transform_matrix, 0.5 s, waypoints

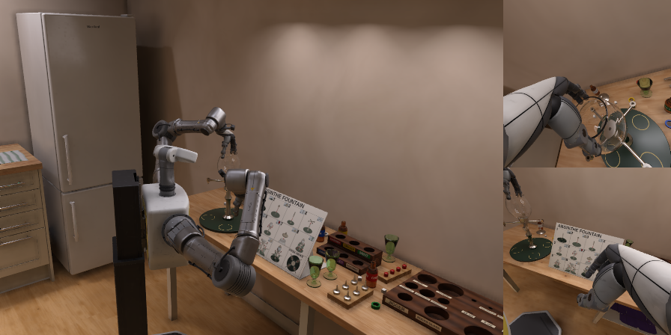R 304 -229 1122, -17 40 -90, 93 37 -1, 22, tips 14 24 134, 16 78 135, 7 47 79, -11 43 71. L 412 379 1176, -1 -2 -100, -65 -76 2, 92, tips 10 3 134, 26 -106 135, 6 -105 135, -11 -43 71. Base. Camera -147 -1698 1782, 30 91 -30, 95 -30 3
right matrix: -0.334 0.927 -0.168 0.304 0.834 0.374 0.405 -0.229 0.439 -0.005 -0.899 1.122; gripper: 0.022; thumb: 0.014 0.024 0.134; index: 0.016 0.078 0.135; middle: 0.007 0.047 0.079; ring: -0.011 0.043 0.071
left matrix: 0.763 -0.646 -0.006 0.412 -0.646 -0.763 -0.020 0.379 0.008 0.019 -1.000 1.176; gripper: 0.092; thumb: 0.010 0.003 0.134; index: 0.026 -0.106 0.135; middle: 0.006 -0.105 0.135; ring: -0.011 -0.043 0.071
base: 0.000 0.000 0.000

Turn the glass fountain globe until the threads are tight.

right matrix: -0.332 0.926 -0.177 0.304 0.833 0.376 0.405 -0.228 0.442 -0.014 -0.897 1.122; index: 0.016 0.077 0.135; middle: 0.007 0.047 0.080
left matrix: 0.921 -0.389 -0.002 0.412 -0.389 -0.921 -0.008 0.379 0.001 0.008 -1.000 1.177; gripper: 0.081; thumb: 0.011 -0.002 0.134; index: 0.026 -0.098 0.135; middle: 0.007 -0.098 0.135; ring: -0.011 -0.044 0.071
